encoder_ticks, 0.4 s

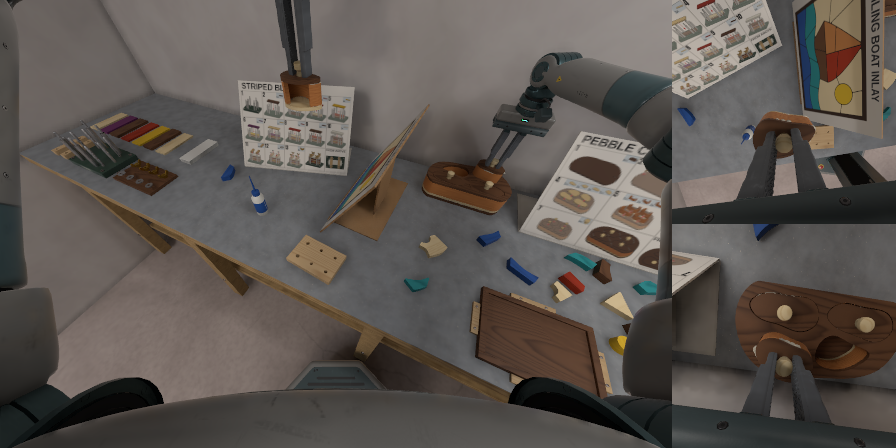R joints 97 45 -105 52 -80 85 -148, 739 -516 128, 0 0 -100, 44 90 0, 20. L joints 124 15 -102 67 -59 100 25, 657 70 418, 0 0 -100, -47 -89 0, 20. Torso joints 741. Base. Head 0 52. Camera 133 -2 579, 62 0 -79, 0 -100 0
3155,2557,857,2640,1136,3019,365,20,3454,2213,891,2814,1375,3183,2327,20,741,0,0,2048,2048,2636

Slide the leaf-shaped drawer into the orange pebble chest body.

3143,2559,857,2644,1133,3006,368,0,3454,2213,891,2814,1375,3183,2327,0,741,0,0,2048,2047,2636
